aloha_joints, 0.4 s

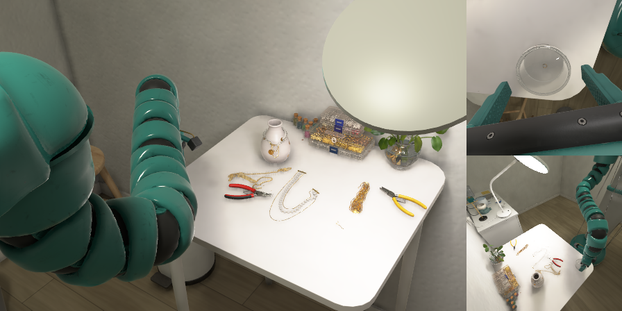R joints 12 23 -30 6 -20 -35 112, 639 150 62, 0 0 -100, -94 -34 0, 100. Torso joints 616. Camera -101 -640 819, 66 52 -54, 59 -81 -6
[0.214, 0.397, -0.530, 0.113, -0.341, -0.605, 1.952, 0.91, 0.616]

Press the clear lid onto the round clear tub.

[0.297, 0.492, -0.572, 0.069, -0.090, -0.603, 2.049, 0.91, 0.615]
